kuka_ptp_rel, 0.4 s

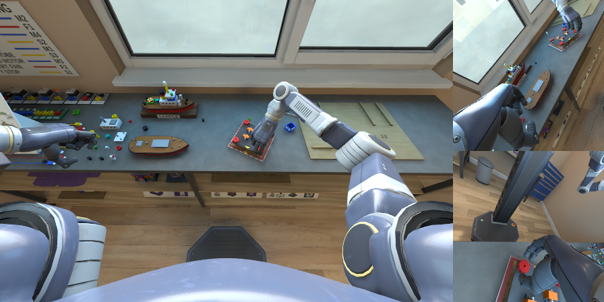R joints 28 67 -78 54 98 -102 -115, 483 -153 60, 0 1 -100, -79 62 0, 33, tips 15 22 124, 24 71 125, 7 71 125, -10 41 66, -21 39 60. L joints 102 64 -59 106 92 -94 -31, 344 420 232, 0 -1 -100, -88 48 0, 21, tips 17 -22 107, 17 -72 108, 6 -43 74, -10 -40 66, -21 -39 60. Torso joints 565. Base. Head 0 57. Camera 103 1 632, 54 0 -84, 0 -100 0

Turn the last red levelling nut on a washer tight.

R: PTP_REL {A1 -0.55, A2 0.34, A3 -1.49, A4 -1.25, A5 1.04, A6 0.46, A7 -1.77}
R: GRIP(26.6)
R: SET_thumb({thumb_x -0.1, thumb_y 2.0, thumb_z 0.0})
R: SET_index({index_x 0.0, index_y -0.9, index_z 0.0})
R: SET_middle({middle_x 0.0, middle_y -2.5, middle_z 0.0})
L: GRIP(20.6)
